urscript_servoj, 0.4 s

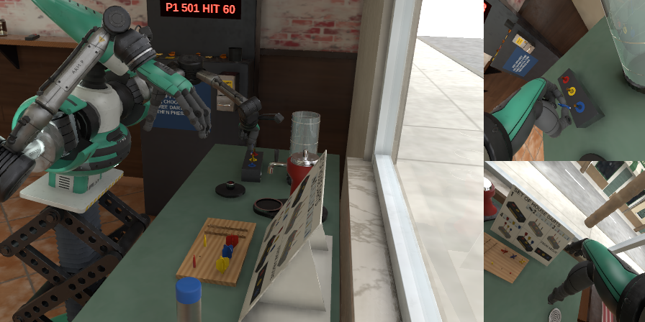R joints 112 79 -50 117 93 -105 36, 403 -326 406, 0 0 -100, 100 0 0, 96, tips 15 -12 123, 21 106 124, 4 106 125, -13 107 122, -28 104 102. L joints 125 62 -124 109 73 -106 131, 460 383 111, -10 3 -99, 1 -100 -3, 0, tips 18 -36 106, 19 -54 107, 7 -45 64, -10 -42 58, -21 -41 52. Torso joints 198. Base. Camera 662 -1153 669, -14 92 -36, 99 16 2
servoj([1.9498, 1.3836, -0.8665, 2.0340, 1.6168, -1.8374, 0.6316]) # right
rq_move(0) # right
set_thumb([0.015, -0.012, 0.123]) # right
set_index([0.021, 0.106, 0.124]) # right
set_middle([0.004, 0.106, 0.125]) # right
set_ring([-0.013, 0.107, 0.122]) # right
set_little([-0.028, 0.104, 0.102]) # right
servoj([2.1810, 1.0811, -2.1608, 1.9054, 1.2676, -1.8537, 2.2930]) # left
rq_move(255) # left
set_thumb([0.018, -0.036, 0.106]) # left
set_index([0.019, -0.054, 0.107]) # left
set_middle([0.007, -0.045, 0.064]) # left
set_ring([-0.010, -0.042, 0.058]) # left
set_little([-0.021, -0.041, 0.052]) # left
set_torso([0.198])
set_base([0.000, 0.000, 0.0000])

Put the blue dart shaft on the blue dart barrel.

servoj([1.9504, 1.3824, -0.8666, 2.0340, 1.6163, -1.8385, 0.6322]) # right
servoj([2.1360, 1.0874, -2.1745, 1.8786, 1.2367, -1.8215, 2.3159]) # left
set_thumb([0.018, -0.039, 0.104]) # left
set_index([0.020, -0.051, 0.106]) # left
set_middle([0.007, -0.045, 0.065]) # left
set_ring([-0.010, -0.041, 0.058]) # left
set_little([-0.021, -0.040, 0.053]) # left
set_base([0.000, 0.000, 0.0001])
